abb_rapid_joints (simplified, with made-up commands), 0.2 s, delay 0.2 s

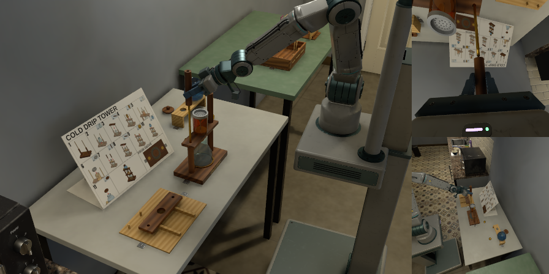R joints -89 23 -64 125 8 -7 20, 553 254 373, 81 15 -57, -18 98 1, 23. Torso joints 596. Base. Camera -68 1550 1167, 33 -76 -56, -92 -39 -1
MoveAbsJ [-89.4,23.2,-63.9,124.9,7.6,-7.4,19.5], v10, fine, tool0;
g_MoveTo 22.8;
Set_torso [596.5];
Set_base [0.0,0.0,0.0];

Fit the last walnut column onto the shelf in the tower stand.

MoveAbsJ [-88.1,24.7,-62.7,125.6,3.1,-9.2,24.9], v30, fine, tool0;
g_MoveTo 14.9;
Set_base [-0.2,0.0,0.0];
